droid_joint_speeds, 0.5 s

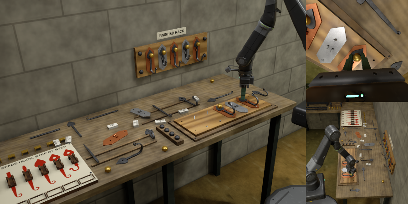R joints -21 47 106 1 27 166, 456 85 846, 1 1 -100, 57 -82 0, 24. Torso joints 501. Base. Camera -402 1426 1572, 69 -58 -43, -66 -75 -5

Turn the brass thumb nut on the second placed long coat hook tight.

[0.00, 0.00, 0.00, -0.01, 0.01, 0.03, 0.65, 0.000, 0.000, 0.000, 0.000]
